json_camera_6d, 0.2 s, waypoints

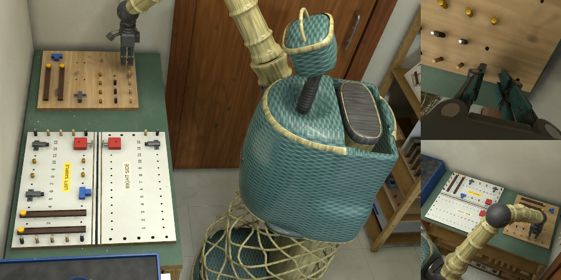R -349 -340 2170, -14 68 72, -14 -73 67, 30. Base. Camera 1472, 14 -68 -72
{"arm": {"position": [-0.349, -0.340, 2.170], "rotation": [-0.980, 0.012, -0.199, -0.144, -0.730, 0.668], "gripper": 0.030}, "base": [0.000, 0.000, 0.000]}

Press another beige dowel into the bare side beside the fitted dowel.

{"arm": {"position": [-0.358, -0.354, 2.194], "rotation": [-0.980, 0.010, -0.200, -0.143, -0.735, 0.662], "gripper": 0.030}, "base": [0.000, 0.000, 0.000]}
